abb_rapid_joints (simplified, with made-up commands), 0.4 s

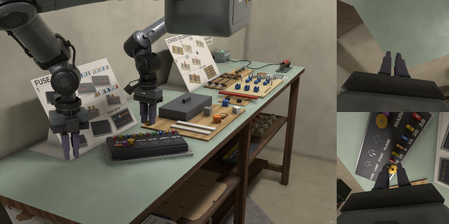R joints 50 45 -94 120 -73 -40 -96, 260 -178 104, 0 1 -100, 97 -24 0, 24. L joints 83 54 -123 125 -58 -25 -71, 300 260 151, 0 0 -100, -71 -71 0, 14. Torso joints 631. Base. Camera -323 1191 649, 33 -89 -33, -94 -35 1
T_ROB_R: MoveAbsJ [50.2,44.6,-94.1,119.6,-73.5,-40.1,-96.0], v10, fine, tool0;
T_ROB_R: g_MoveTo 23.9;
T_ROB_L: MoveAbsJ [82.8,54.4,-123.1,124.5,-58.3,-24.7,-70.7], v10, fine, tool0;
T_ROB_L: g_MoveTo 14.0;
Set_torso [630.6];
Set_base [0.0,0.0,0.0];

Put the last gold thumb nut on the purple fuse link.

T_ROB_R: MoveAbsJ [65.3,23.8,-106.7,108.3,-71.2,-29.8,-127.6], v300, fine, tool0;
T_ROB_R: g_MoveTo 0.0;
T_ROB_L: MoveAbsJ [82.9,54.4,-123.1,124.7,-58.3,-24.6,-70.7], v10, fine, tool0;
Set_base [0.0,-0.2,0.0];
